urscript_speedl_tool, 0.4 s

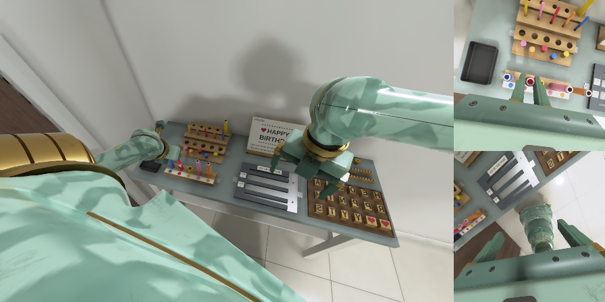R 165 358 195, 0 100 0, 81 0 -59, 110. L -205 552 414, 13 87 48, 97 0 -26, 17. Base. Camera 1488, 0 79 62, 100 0 0

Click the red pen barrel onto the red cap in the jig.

speedl(in_tool([0.000, 0.000, 0.000, 0.00, 0.00, 0.00]), a=5) # right
rq_move(0) # right
speedl(in_tool([-0.033, -0.001, 0.060, 0.00, 0.00, 0.00]), a=5) # left
rq_move(255) # left
set_base([0.000, 0.000, 0.000])
